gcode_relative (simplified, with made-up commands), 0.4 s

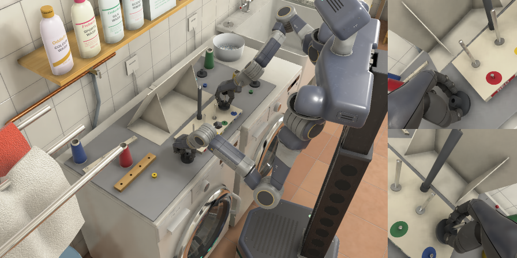R 451 -160 64, -1 0 -100, 100 -6 -1, 15, tips 15 33 124, 24 62 125, 7 63 125, -11 42 56, -22 41 51. L 498 176 36, 0 -1 -100, -92 40 0, 32, tips 15 -23 125, 24 -70 125, 6 -70 126, -9 -40 66, -21 -39 60. Base. Camera 68 1162 1229, 27 -66 -70, -93 -38 0

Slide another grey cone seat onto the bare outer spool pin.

T1 G91 G1 X0.6 Y0.0 Z-8.3 A-0.5 B-0.1 C0.0 S0.3
T1 M100 (middle) -0.4 1.1 1.2
T2 G91 G1 X-0.5 Y0.4 Z-1.0 A0.0 B0.0 C0.0 S32.1
